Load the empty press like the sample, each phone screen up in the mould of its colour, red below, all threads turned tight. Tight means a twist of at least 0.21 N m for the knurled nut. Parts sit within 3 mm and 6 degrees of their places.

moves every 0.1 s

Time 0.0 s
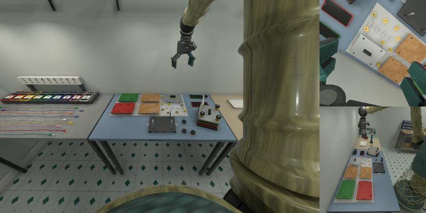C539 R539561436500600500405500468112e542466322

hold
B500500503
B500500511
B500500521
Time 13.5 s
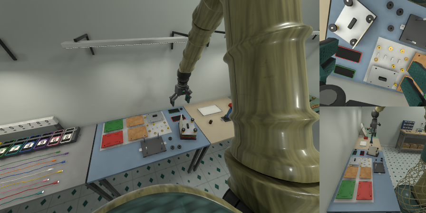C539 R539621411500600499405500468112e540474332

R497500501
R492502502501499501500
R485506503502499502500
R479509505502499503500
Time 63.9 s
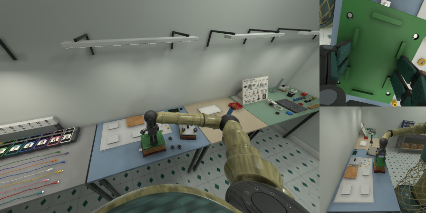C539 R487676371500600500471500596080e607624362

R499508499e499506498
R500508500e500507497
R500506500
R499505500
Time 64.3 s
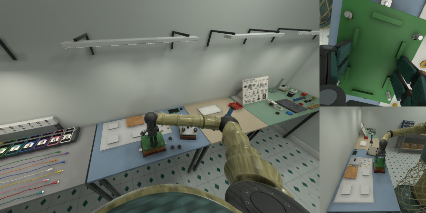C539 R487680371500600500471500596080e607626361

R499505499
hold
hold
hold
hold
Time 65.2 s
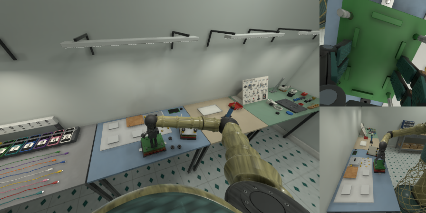C539 R487687370500600499471501596080e607628360

R500515499e500509496
R500510499500500500510
R500505500
hold
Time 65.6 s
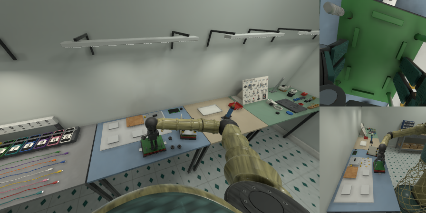C539 R487692371500600499471501596090e607630359

hold
hold
hold
R499492500
R499482500
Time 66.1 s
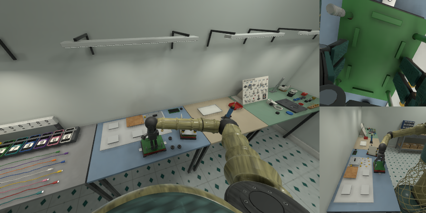C539 R487689371500600500471500596090e607630359

R499472500
R501466501500500500460e501488505
R507466513500500500460e505486503
R513472526500500500460e510483502
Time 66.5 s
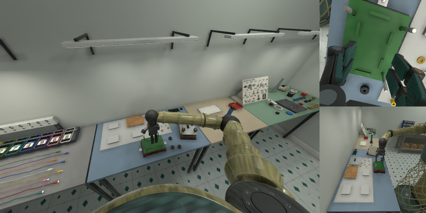C539 R489675375500600500471500596051e608624361

R519483539501501500460e513485499
R522494545501501500475
R524499547
R523502547501500500500
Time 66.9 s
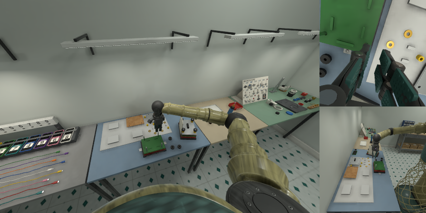C539 R499673395500600500471500596020e614618360

R523506547502501500500e510496496
R523510547502501500500e507500496
R523512546502500500500e504499498
R523512547502500500500e503498499
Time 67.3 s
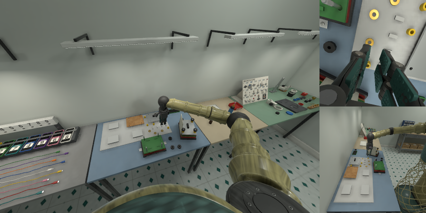C539 R509677415499600502472498596020e616616359

R523512547502501500500e500500500
R522512546
R522512546502500500500
R522512547
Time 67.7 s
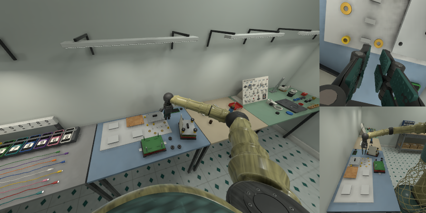C539 R519683437499600503473497596020e615616360

R523511546502501501500e492502504
R522511546503501501500e489504505
R522512546e485504507
R522512546
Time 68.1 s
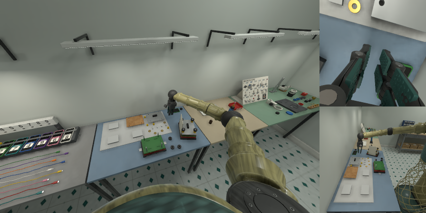C539 R529688457498600505474495596020e610617363

R522512545502501500500
R520511543
R517509536502500499500
R513507530502500499500
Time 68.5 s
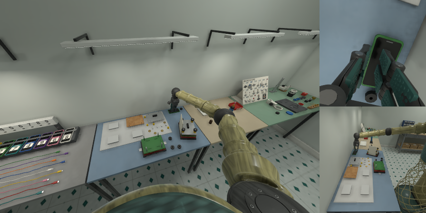C539 R538692475497600506474493596020e600616367

R510506522
R507504514502500500500
R502501507
hold
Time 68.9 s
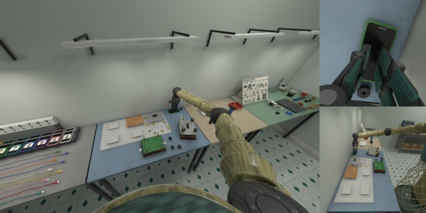C539 R541694481497600508474492596020e595616370

hold
hold
hold
hold
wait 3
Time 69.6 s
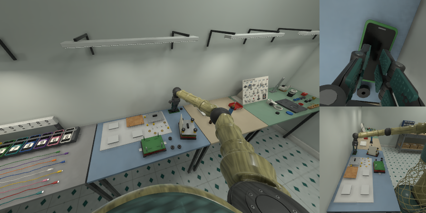C539 R541694481497600508474492596020e595616370

R499505499
R499510499
R499512499
R500510499
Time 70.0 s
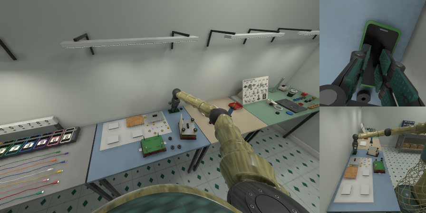C539 R540698480497600508475492596020e594618369

R500505499e499506498
hold
hold
hold
hold
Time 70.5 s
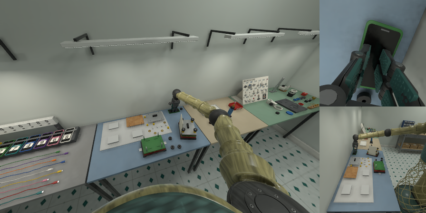C539 R541699480497600508475492596020e594619369

R499501500
R499502500
R499502500
hold
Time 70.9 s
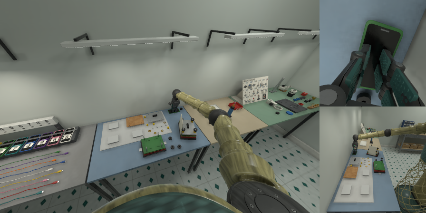C539 R540699481497600508475492596020e593619369

R500502499
hold
R501502494
R502502488
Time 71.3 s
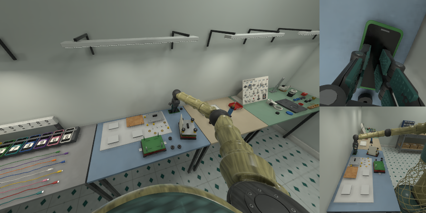C539 R541699479498600508474492596020e595619369

R503503485
R503503485
R502503485500500500500
R503503487
